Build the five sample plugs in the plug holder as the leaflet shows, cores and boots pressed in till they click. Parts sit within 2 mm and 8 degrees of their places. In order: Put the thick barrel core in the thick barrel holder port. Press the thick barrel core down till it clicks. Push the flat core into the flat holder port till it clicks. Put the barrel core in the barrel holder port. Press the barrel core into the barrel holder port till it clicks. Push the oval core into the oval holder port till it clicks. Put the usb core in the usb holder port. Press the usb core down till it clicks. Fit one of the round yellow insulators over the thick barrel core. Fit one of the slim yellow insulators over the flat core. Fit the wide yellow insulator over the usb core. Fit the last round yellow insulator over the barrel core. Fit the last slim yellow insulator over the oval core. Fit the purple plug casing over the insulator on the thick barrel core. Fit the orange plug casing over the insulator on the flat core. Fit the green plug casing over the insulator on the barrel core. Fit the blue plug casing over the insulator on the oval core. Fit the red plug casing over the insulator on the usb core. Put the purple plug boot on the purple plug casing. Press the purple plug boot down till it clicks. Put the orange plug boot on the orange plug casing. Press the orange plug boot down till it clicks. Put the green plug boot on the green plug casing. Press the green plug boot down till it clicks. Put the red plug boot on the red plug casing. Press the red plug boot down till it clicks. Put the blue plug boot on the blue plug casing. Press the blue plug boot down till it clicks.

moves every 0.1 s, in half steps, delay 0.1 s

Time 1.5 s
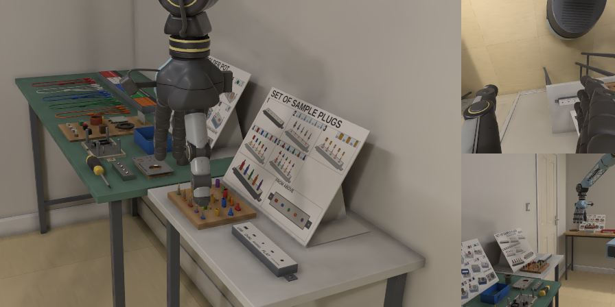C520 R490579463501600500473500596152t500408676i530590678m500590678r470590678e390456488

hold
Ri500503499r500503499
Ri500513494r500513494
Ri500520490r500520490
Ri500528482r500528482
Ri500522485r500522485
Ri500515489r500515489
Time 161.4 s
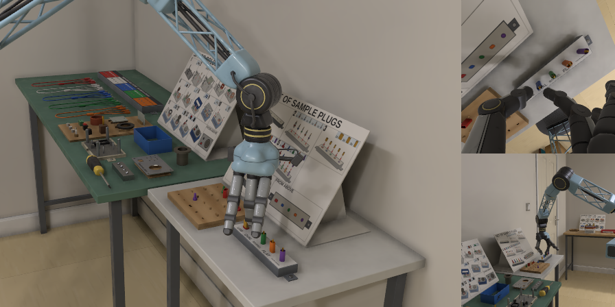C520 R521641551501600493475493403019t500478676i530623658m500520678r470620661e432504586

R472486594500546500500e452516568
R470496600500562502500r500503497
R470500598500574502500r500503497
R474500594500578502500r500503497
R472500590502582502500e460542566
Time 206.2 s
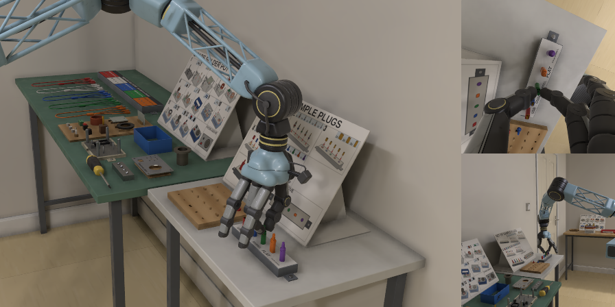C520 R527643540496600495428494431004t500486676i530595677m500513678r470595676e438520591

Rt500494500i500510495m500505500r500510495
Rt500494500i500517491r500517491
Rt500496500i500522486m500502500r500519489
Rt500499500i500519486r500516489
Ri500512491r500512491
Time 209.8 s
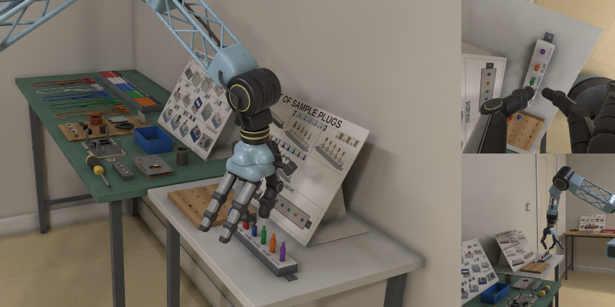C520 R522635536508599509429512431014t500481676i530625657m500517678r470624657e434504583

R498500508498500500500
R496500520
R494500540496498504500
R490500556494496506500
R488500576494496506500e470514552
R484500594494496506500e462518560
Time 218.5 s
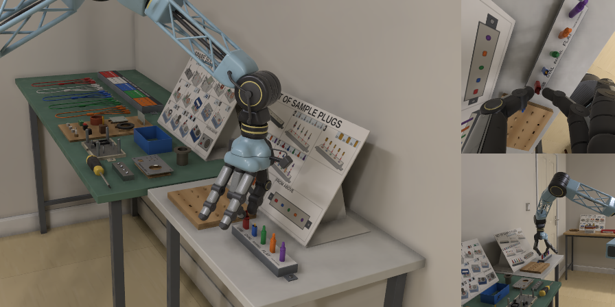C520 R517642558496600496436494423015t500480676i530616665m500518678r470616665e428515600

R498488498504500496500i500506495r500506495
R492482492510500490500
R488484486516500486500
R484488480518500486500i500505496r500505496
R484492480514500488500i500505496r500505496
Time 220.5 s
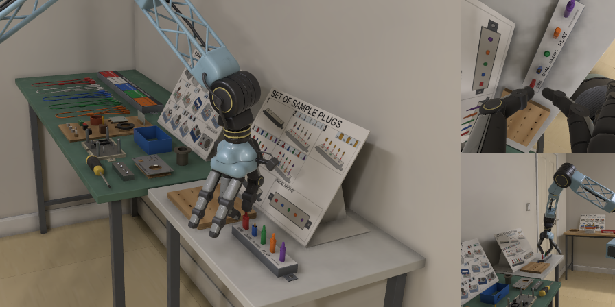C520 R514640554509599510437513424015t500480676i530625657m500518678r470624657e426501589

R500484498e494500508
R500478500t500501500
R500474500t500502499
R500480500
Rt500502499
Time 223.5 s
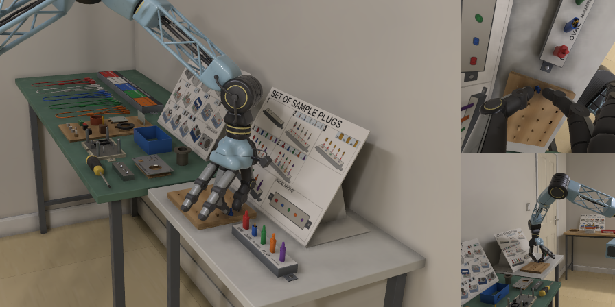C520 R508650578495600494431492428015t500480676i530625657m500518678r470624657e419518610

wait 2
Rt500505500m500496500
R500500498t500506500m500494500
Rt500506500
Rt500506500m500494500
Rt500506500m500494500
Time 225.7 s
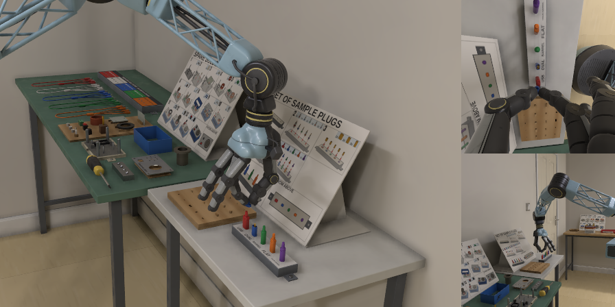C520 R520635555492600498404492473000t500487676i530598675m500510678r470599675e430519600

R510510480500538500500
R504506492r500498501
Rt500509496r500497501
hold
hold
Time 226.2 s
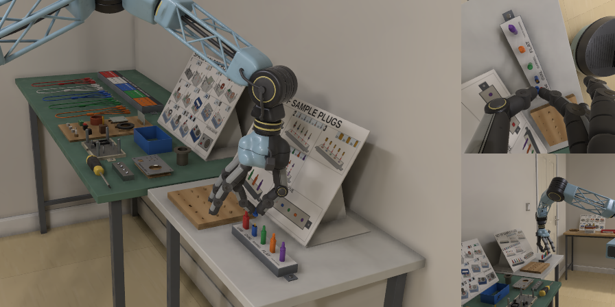C520 R522637551492600500400492496000t500487676i530595676m500510678r470597676e433521599

R500502498
R500506496
R500508492
R500508492
R500510492500500498500
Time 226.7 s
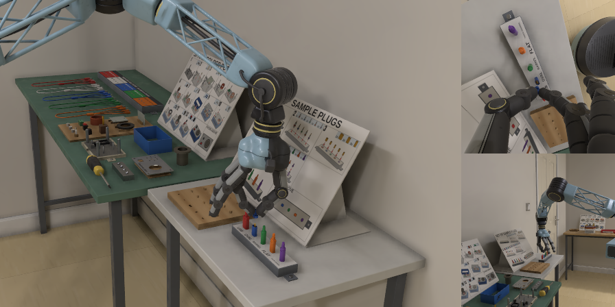C520 R522638550492600500400492496000t500487676i530595676m500510678r470594676e433522599

R498510494
R498510496
R500508498
R500508500
R500508500
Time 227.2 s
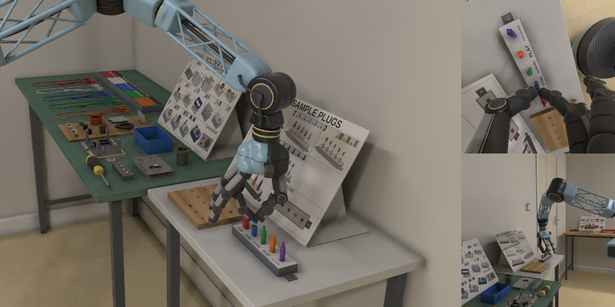C520 R522640548493600500400493496000t500487676i530595676m500510678r470594676e434522598

R500510500
R500510500
R500508502
hold
hold
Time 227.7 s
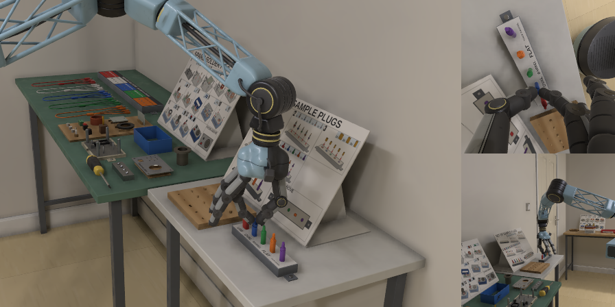C520 R522642549493600500400493496000t500487675i530595676m500511678r470594676e434523598

Rt500508497m500488495
Rt500504499m500494498
R500502500t500499500m500499500
Rm500501500
Rt500499500
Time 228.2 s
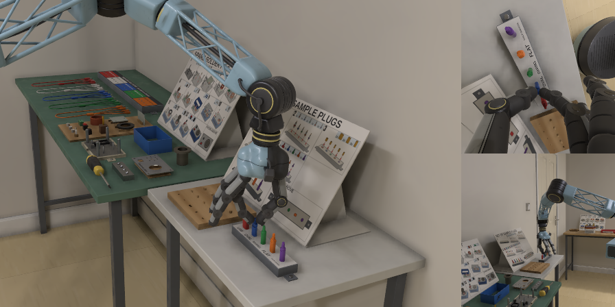C520 R522642549493600500400493496002t500486676i530595676m500512678r470594676e434523598

Rt500499500m500501500
Rt500498500m500501500
Rt500495500i500504498m500505500r500504498
Rt500494500i500516491r500515492
Rt500496500i500519489r500517491
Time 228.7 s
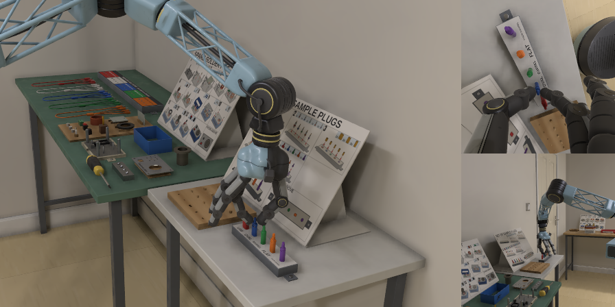C520 R522643549493600500400493496009t500483676i530596676m500515678r470596675e434524598

R500498500i500519488r500521487
Ri500515489r500517488
Ri500511491r500512491
R500496500500500498500i500508494r500508494
R498490498500500496500
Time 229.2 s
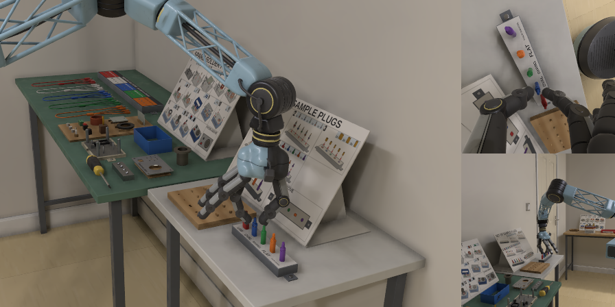C520 R522643549493600500400493496014t500480676i530621660m500518678r470621660e434523598

R490482498500500488500i500502498r500502498
R480480498502500478500e456458520
R474484500502500474500e450454522
R470492498500500478500i500501499
R480498498498500488500r500503497
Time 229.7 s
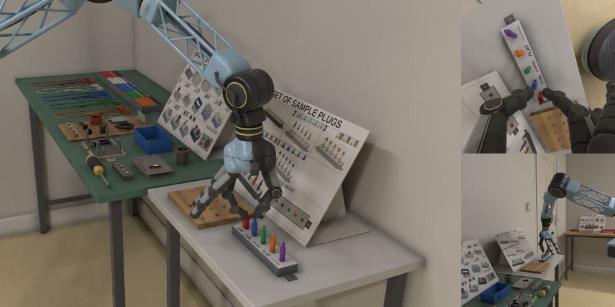C520 R518639549509600501400509496014t500480676i530624657m500518678r470620661e427516601

R490502498r500503497
R498506500500500500500r500503497
R500508500r500503497
R502510500r500506494
R502516504
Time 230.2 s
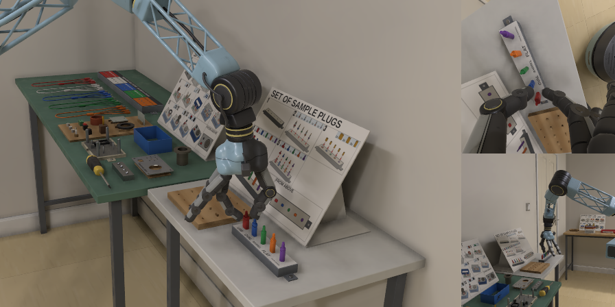C520 R516640548512599501401512496014t500480676i530625657m500518678r470618663e424513602

R502522504
R500524502
R498524502
R496524502t500496503
R494518504t500495504
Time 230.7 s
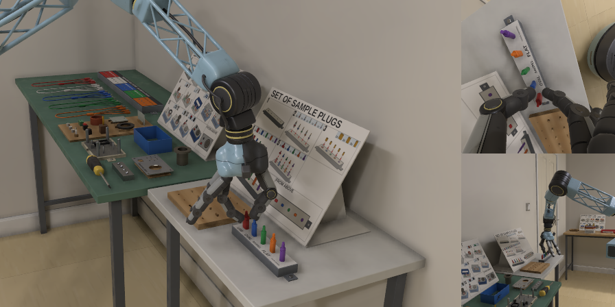C520 R517641548514599501401514496011t500483673i530625657m500518678r470619662e424513602

R494512504t500494504
R494504502
R496498502t500495504
R496492502t500496503
R498486500
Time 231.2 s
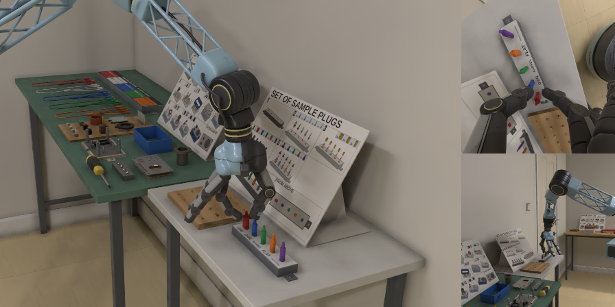C520 R516640549513599501401513496016t500479677i530625657m500518678r470619662e423512602

R500478500t500499500
R500474500500500500500t500502498
R500478500t500503498
hold
hold
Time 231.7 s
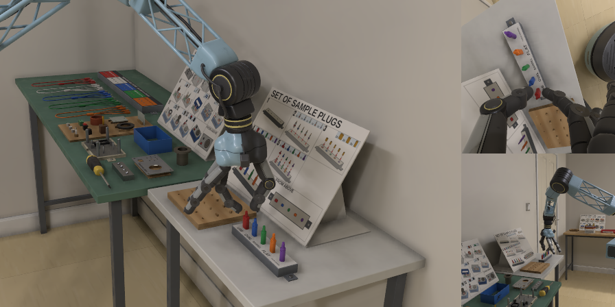C520 R516635549512599501401512496015t500479677i530625657m500518678r470619662e421509602

hold
R500498500
R500490500t500497500m500503500e496502506
R502480498t500494500m500507500
R508466494500496502500t500491500m500510500
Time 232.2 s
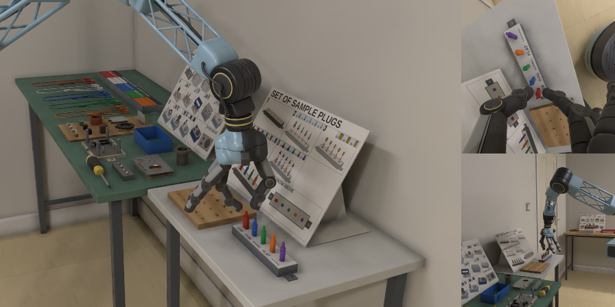C520 R516633549512599500401512496017t500479676i530625657m500519678r470619662e421509602

R518454486500490504500t500492500
R538464468498468514500
R552484458496448524500
R550502462494444526500e572540452
R532506476494452522500
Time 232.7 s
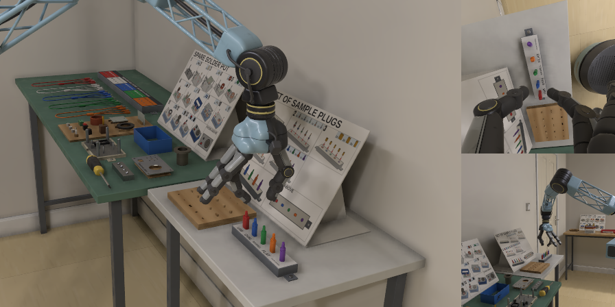C520 R524626542500600500405500470034t500470676i530625657m500528678r470619662e428509595

R512504492496470512500
hold
hold
hold
hold
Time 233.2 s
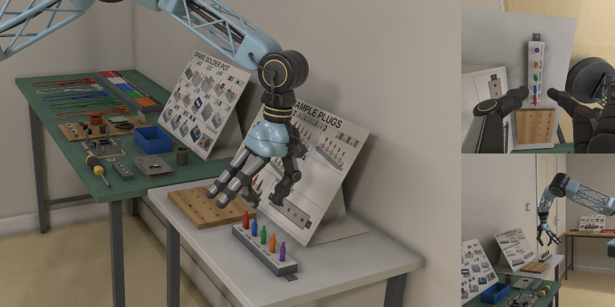C520 R526627540493600497412492453035t500470676i530625657m500528678r470619662e435514591

hold
hold
hold
hold
hold
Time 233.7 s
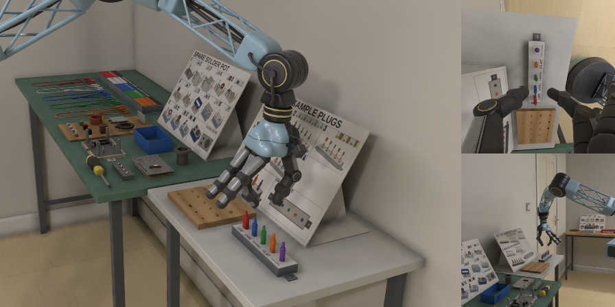C520 R527627540493600497412492454035t500470676i530625657m500528678r470619662e435514591

hold
hold
hold
hold
hold
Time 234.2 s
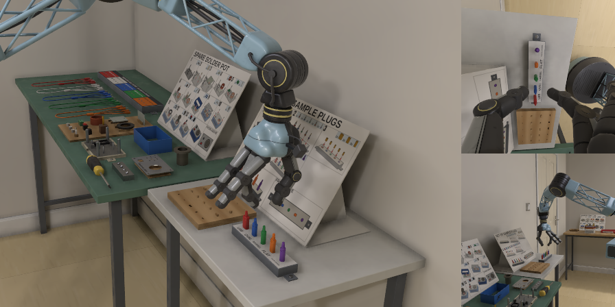C520 R527627540493600497412492454035t500470676i530625657m500528678r470619662e435514591

done
